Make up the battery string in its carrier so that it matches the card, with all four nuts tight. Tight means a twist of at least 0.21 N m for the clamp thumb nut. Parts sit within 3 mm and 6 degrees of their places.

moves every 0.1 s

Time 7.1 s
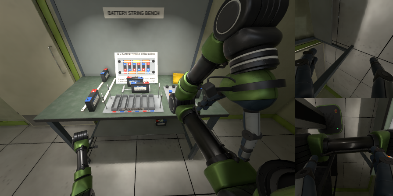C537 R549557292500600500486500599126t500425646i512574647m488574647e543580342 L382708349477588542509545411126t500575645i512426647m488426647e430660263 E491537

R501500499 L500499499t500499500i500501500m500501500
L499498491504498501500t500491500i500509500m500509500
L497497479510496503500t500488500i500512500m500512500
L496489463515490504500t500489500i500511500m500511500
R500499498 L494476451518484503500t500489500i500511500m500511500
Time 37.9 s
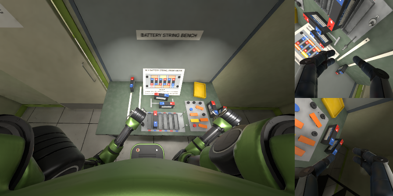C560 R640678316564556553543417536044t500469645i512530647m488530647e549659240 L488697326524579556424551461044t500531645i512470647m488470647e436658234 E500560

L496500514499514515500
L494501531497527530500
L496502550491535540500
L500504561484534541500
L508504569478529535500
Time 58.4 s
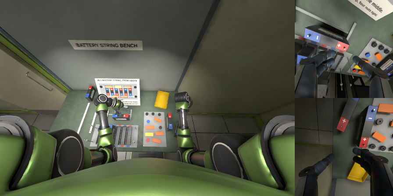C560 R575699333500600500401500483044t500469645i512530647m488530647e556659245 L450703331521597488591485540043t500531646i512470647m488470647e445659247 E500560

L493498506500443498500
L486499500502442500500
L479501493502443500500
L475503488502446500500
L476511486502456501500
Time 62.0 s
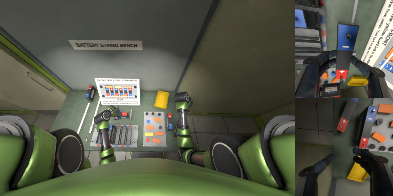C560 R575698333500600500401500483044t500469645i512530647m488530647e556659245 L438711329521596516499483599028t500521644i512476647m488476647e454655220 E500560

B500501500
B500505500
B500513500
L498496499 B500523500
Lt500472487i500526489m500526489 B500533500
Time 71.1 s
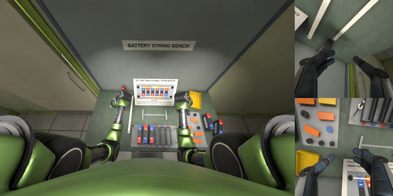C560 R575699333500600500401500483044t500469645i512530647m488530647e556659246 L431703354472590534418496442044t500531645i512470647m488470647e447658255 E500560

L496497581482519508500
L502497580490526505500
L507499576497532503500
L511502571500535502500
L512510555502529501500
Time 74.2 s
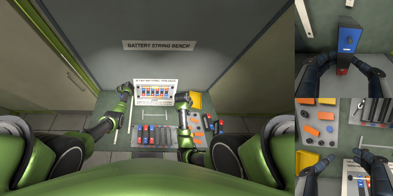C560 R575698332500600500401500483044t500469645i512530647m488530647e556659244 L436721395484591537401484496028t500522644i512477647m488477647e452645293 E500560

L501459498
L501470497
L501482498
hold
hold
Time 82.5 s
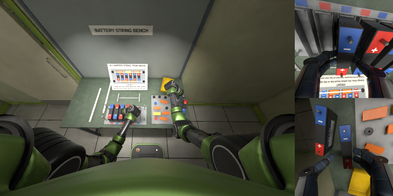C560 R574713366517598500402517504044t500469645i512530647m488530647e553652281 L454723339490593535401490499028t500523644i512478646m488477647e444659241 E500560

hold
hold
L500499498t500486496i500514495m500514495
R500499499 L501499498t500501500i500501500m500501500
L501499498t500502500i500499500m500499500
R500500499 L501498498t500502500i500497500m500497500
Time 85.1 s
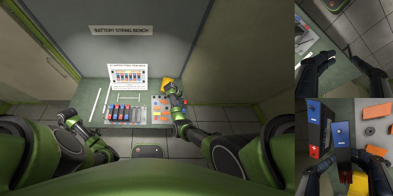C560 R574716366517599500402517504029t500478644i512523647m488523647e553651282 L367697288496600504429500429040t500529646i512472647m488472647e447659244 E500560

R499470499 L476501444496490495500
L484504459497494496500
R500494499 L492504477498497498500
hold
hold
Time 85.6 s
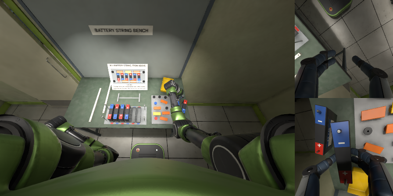C560 R574712367517599499402517504029t500478644i512523647m488523647e553651281 L361698275501600501435501424040t500529646i512472647m488472647e446659245 E500560

hold
hold
hold
hold
hold
L499501498
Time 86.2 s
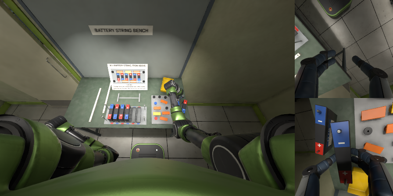C560 R574712367517599499402517504029t500478644i512523647m488523647e553651281 L361698275500600500435500424040t500529646i512472647m488472647e446659245 E500560

hold
hold
hold
R492490495500504503500t500527488i500474489
R482485490501509507500
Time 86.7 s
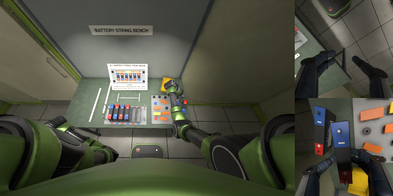C560 R572711366515599499401515507029t500478644i512523647m488523647e553651281 L361699275500600500435500424040t500529646i512472647m488472647e445659245 E500560

R465481483504515513500
R451480479508519519500
R441481480515521523500
R439481485521521525500
R441482491522524526500
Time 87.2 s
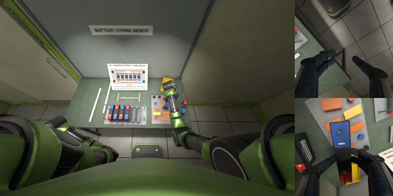C560 R549704360487597519408481534028t500478644i512523647m488523647e552655271 L361699275500600500435500424040t500529646i512472647m488472647e446659245 E500560

R445483497520527526500
R451484503516531526500
R456485507512534524500
R463485508509537522500
R468484507506538519500
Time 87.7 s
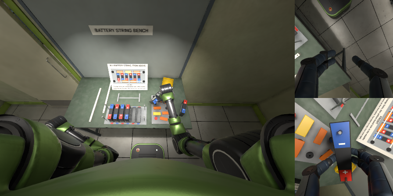C560 R528698363474582550447444564028t500478644i512522647m488522647e552657263 L361699275500600500435500424040t500529646i512472647m488472647e446659245 E500560

R474483501504540517500
R480483495503541515500
R484483488501541514500
R486483482499540514500
R485483477496539515500
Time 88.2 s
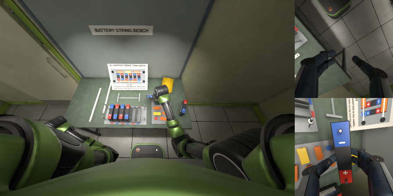C560 R519692360494578562507438578028t500478644i512522647m488522647e551657260 L361699275500600500435501424040t500529646i512472647m488472647e446659245 E500560

R483483473494539516500 L501499499
R480484469490538517500
R477483468487536518500
R472483467483534517500
R466483468479532516500
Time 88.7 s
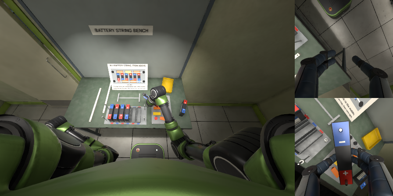C560 R509687347505589545564462567028t500478644i512522647m488522647e551658258 L361699275500600500435500424040t500529646i512472647m488472647e446659246 E500560

R458484469474530513500
R450486471471528510500
R442491476472527508500
R437498482475527508500
R437511489482529512500
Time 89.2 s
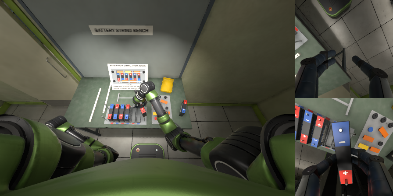C560 R484685336501600504592497540028t500478644i512522647m488522647e543655269 L361699275500600500435500424040t500529646i512472647m488472647e446659245 E500560

R442524496490531514500
R455533503496531512500
R469538507500529508500
R483543507501520504500
R493547505501511502500
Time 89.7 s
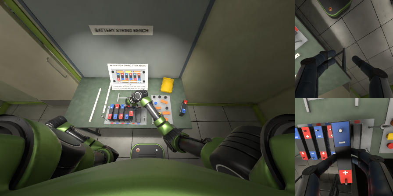C560 R467702338489599500599511500028t500478644i512522646m488522647e541655268 L361699275500600500435501424040t500529646i512472647m488472647e446659246 E500560

R499539502
R502526501
R502513500
R502505499
hold
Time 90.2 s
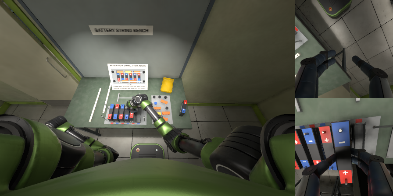C560 R467713338488599500599512498028t500478644i512522646m488522647e541655267 L361699275501600500435501424040t500529646i512472647m488472647e446659245 E500560

hold
Rt500527489m500474489
hold
hold
R501496499
R501496499501500499500
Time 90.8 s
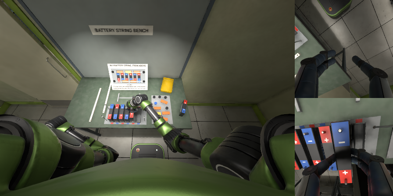C560 R467713338488599500599512498028t500477645i512522646m488522647e541655267 L361699275501600500435501424040t500529646i512472647m488472647e446659245 E500560

R501494498502501495500
R501492498504501490500
R501493499503501491500
R501495499
hold
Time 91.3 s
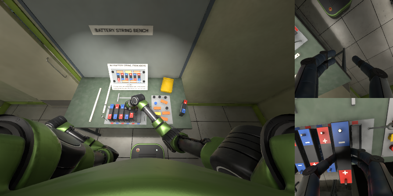C560 R467713338498600504600502497028t500477645i512522646m488522647e539654267 L361699275501600500435501424040t500529646i512472647m488472647e446659246 E500560

hold
hold
hold
hold
R501497499501500500500
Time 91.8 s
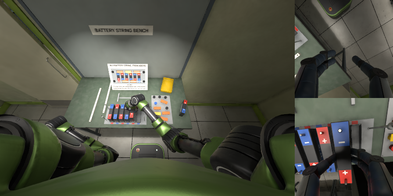C560 R467713338498600504600502497028t500477645i512522646m488522647e539654267 L361699275500600500435501424040t500529646i512472647m488472647e446659245 E500560

R502500499
R502505499501500501500
R502509499
R501512499
R501511498
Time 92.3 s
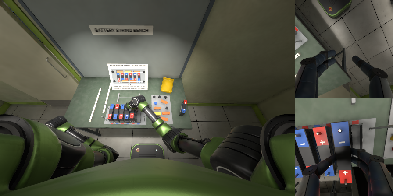C560 R467717338498600505600502497028t500477645i512522646m488522647e539655267 L361699275501600500435501424040t500529646i512472647m488472647e446659245 E500560

R501507498500500502500
R502504499501500505500
R502501500501500507500
R502501499501500507500
R502502499500500505500
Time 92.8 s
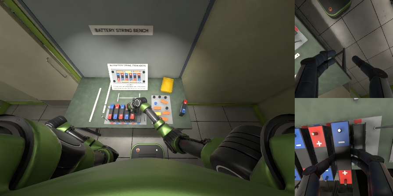C560 R467721338491600505600509497028t500477645i512522646m488522646e541655266 L361699275500600500435501424040t500529646i512472647m488472647e446659245 E500560

R501504498500500503500
hold
hold
hold
R500500499t500521492i500481493m500481493
R501500499t500507498i500493498m500493498
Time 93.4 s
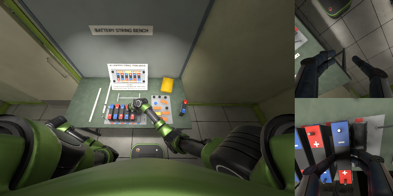C560 R468723338490599505599511497028t500477645i512522646m488522646e541655266 L361699275500600500435501424040t500529646i512472647m488472647e446659246 E500560

Rt500499500i500501500m500501500
R502498499t500498500i500502500m500502500
R502489499t500497500i500503500m500503500
R503478499t500500499i500499500m500499500
R508470498t500495500i500504500m500505500
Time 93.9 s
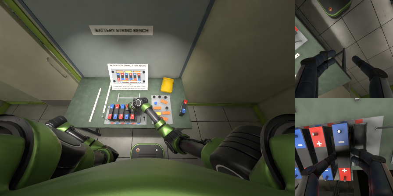C560 R468720339489599505599511497035t500473645i512525646m488525647e542655266 L361699275501600500435501424040t500529646i512472647m488472647e446659246 E500560

R517468499t500495500i500505500
R537474501499501500500t500496500
R556483503499502501500
R572489506499504501500m500501500
R580492507499506501500
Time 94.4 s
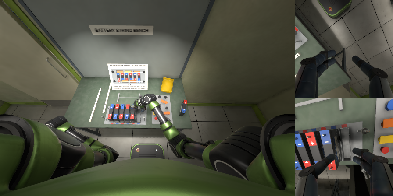C560 R485709340488599505599513495043t500469645i512529646m488529647e549658260 L361699275501600500435501424040t500529646i512472647m488472647e446659246 E500560

R584492509499507501500
R584492509499508501500
R584492510499508500500
R584492511499509500500
R584493511499509500500
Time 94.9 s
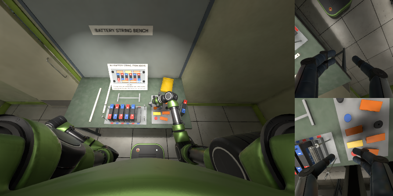C560 R522706345486599505597515483043t500469645i512530646m488530647e556659253 L361699276501600500435501424040t500529646i512472647m488472647e446659246 E500560

R584493512499509500500
R584494511500509500500
R585495511500508500500
R585496510499507500500
R585497510499506500500
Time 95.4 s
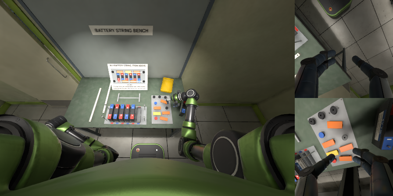C560 R560703350485599507594517470043t500469645i512530646m488530647e560658258 L361699276501600500435501424040t500529646i512472647m488472647e445659246 E500560

R584499508499505501500
R580502507499504501500
R564510505
R546518503
R525522501
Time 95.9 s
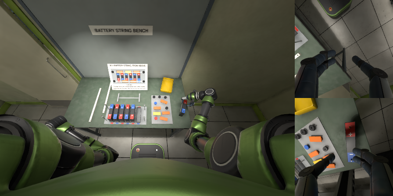C560 R591706352483598506592518465043t500469645i512530646m488530647e571655269 L361698275500600500435501424040t500529646i512472647m488472647e445659246 E500560

R511520500
R502514499
R499508499
hold
R500501499
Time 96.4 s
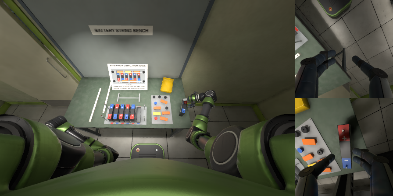C560 R594712352484598506592517465043t500469645i512530646m488530647e573654270 L361699275500600500435501424040t500529646i512472647m488472647e445659246 E500560

hold
R500500499
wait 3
R499511499
R499523499
R499531499
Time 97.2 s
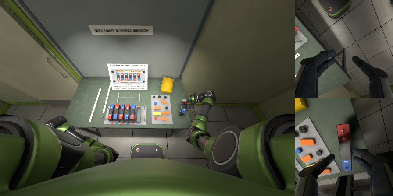C560 R593716352484598506592517465043t500469645i512530646m488530647e573654271 L361699275500600500435501424040t500529646i512472647m488472647e445659246 E500560

R499529500t500504500i500496500m500496500
R500519500m500495500
R500509499t500504500i500495500m500495500
R500503499t500504500i500496500m500495500
Rt500504500i500496500m500495500
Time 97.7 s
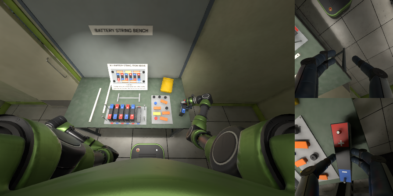C560 R593725353484598506592517465034t500474645i512525646m488525647e573653272 L361699275500600500435500424040t500529646i512472647m488472647e445659246 E500560

Rt500501500i500499500m500499500
R499499499t500510497i500492498m500491498
Rt500522492i500483495m500482494
R500498499t500530486i500476491m500475490
R500495499
R500491499t500529486i500475490m500474490
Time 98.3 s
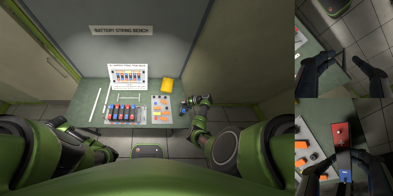C560 R593725352484599506592517465029t500477644i512523646m488523646e573653272 L361699275500600500435500424040t500529646i512472647m488472647e445659246 E500560

R500481499
R500469499t500528487
R500462499
R500459498
R500470499
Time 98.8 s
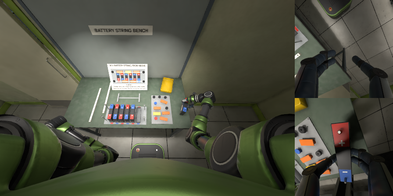C560 R593714352484599506592517465029t500478644i512523646m488523647e572654270 L361698275500600500435500424040t500529646i512472647m488472647e445659245 E500560

R500482499
hold
hold
R500496499
R499495499
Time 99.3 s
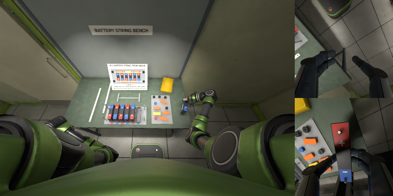C560 R593711352484598506592517465029t500478644i512523646m488523647e572654269 L361698275500600500435500424040t500529646i512472647m488472647e445659245 E500560

R492490498
R481484497
R462479495500499500500
R445477494500498499500
R432476492500497499500
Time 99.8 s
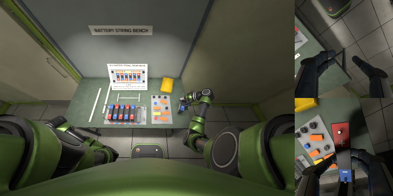C560 R582706351484599506593517466029t500478644i512523646m488523647e566656265 L361698275500600500435500424040t500529646i512472647m488472647e445659245 E500560

R426475491500496499500
R425475489500494500500
R425475489500494500500
R426475488500493500500
R426475488500492500500
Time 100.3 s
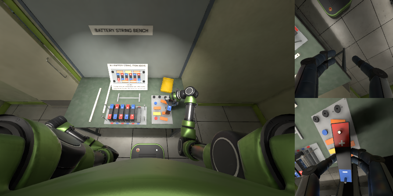C560 R549696348486599504595514474029t500478644i512523646m488523647e558658257 L361699275500600500435500424040t500529646i512472647m488472647e445659245 E500560

R426475487500491500500
R425475487500491500500
R425475488500492500500
R425475488500492500500
R426476489500492500500
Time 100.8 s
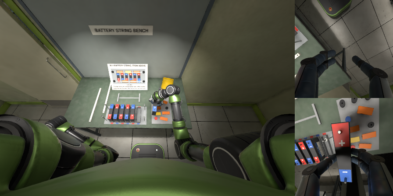C560 R515687343488599502598513486029t500478644i512523646m488523647e554658257 L361699275500600500435500424040t500529646i512472647m488472647e446659246 E500560

R426480489500492500500
R432492491500493500500
R440507492500495500500t500527488m500473489
R452528493500497501500
R464546495501498501500
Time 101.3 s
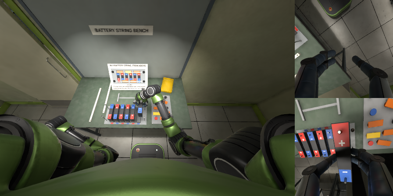C560 R486688339489599500599511496029t500478644i512523646m488523647e547657263 L361699275500600500435500424040t500529646i512472647m488472647e446659245 E500560

R479556497
R491555499
R499541500
R502526500
R502512500
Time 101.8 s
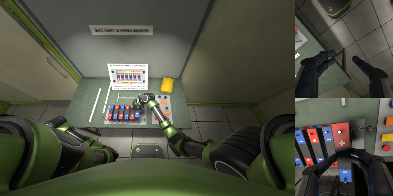C560 R479710338488599500599512497029t500478644i512523646m488523647e547657262 L361699275500600500435501424040t500529646i512472647m488472647e446659245 E500560

R502505500500500500500
hold
hold
hold
hold
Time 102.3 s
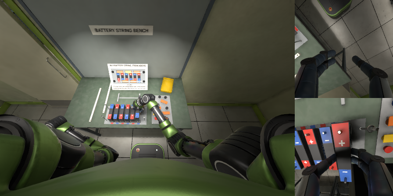C560 R480712339488599500599512497029t500478644i512523646m488523647e547657262 L361699275501600500435501424040t500529646i512472647m488472647e446659245 E500560

hold
hold
R502495499
hold
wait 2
R502498498500499500500
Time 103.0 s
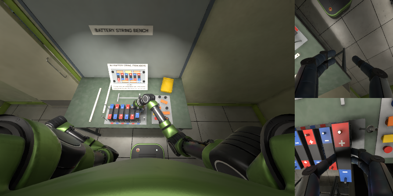C560 R480712339488599500599512497029t500478644i512523646m488523647e547657262 L361699275501600500435501424040t500529646i512472647m488472647e446659245 E500560

R502500497
R502505497
R502509498
R502513499
R501514499
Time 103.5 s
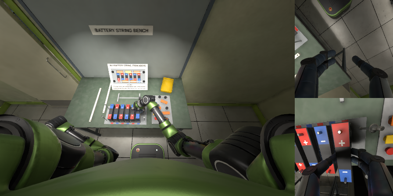C560 R480717338488599500599512498029t500478644i512523646m488523647e547657263 L361699275501600500435501424040t500529646i512472647m488472647e446659246 E500560

R501514499
R501512499
R502507499
hold
Rt500526489i500474489m500473488
hold
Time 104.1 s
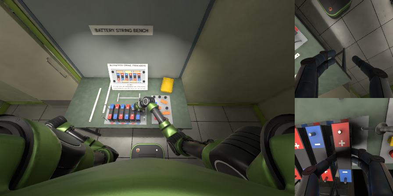C560 R480723338488599500599512498029t500478644i512523646m488523647e546657263 L361699275501600500435501424040t500529646i512472647m488472647e446659245 E500560

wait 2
R502499499t500520493i500480493m500479492
Rt500507498i500493498m500493498
Rt500499500i500501500m500501500
R502498499t500498500i500502500m500502500
R502489498t500498500i500503500m500503500
R502478499t500500499i500500499m500500499
